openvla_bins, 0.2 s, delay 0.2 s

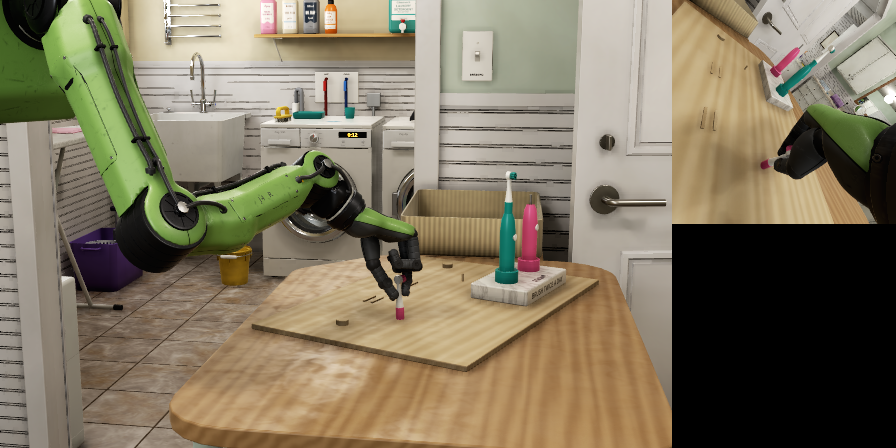R 98 99 1452, 24 97 4, 91 -24 34, 0, tips 15 34 124, 16 54 125, 6 44 70, -10 41 62. Base. Camera 1292, -1 -98 -19

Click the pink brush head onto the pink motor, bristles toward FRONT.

131 116 120 126 139 129 0 128 128 128 128 128 128 128 128 128 128 128 128 128 128 128
